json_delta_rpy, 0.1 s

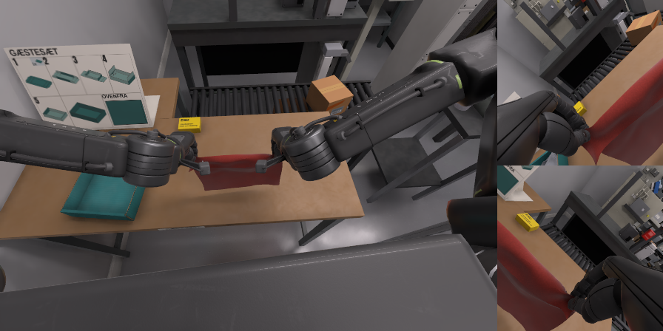R 393 -114 1032, 7 0 -100, 100 1 7, 0, tips 15 35 103, 18 46 105, 7 45 105, -11 39 103, -23 41 92. L 408 100 1031, 7 -1 -100, -99 12 -7, 0, tips 14 -39 102, 18 -47 105, 7 -43 104, -10 -40 102, -23 -42 92. Base. Head -7 60. Camera 120 -8 1471, 49 -6 -87, -12 -99 0

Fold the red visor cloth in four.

{"right": {"position": {"x": -1.0, "y": 0.2, "z": -5.3}}, "left": {"position": {"x": -1.0, "y": 0.2, "z": -2.1}}}
